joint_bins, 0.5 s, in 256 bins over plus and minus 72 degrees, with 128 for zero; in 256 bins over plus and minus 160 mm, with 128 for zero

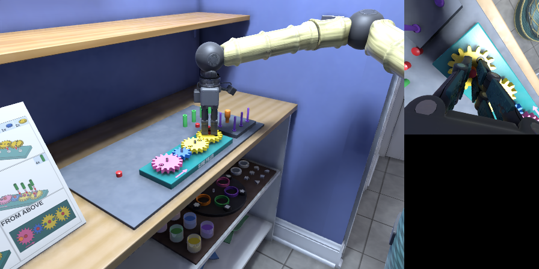R joints 109 46 69 102 102 81 15, 753 -216 71, -1 0 -100, -61 79 0, 12. Torso joints 560. Base. Camera 215 474 491, 57 -69 -45, -77 -64 0

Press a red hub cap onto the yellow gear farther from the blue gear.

128 128 128 129 127 128 129 71 129 128 128 128
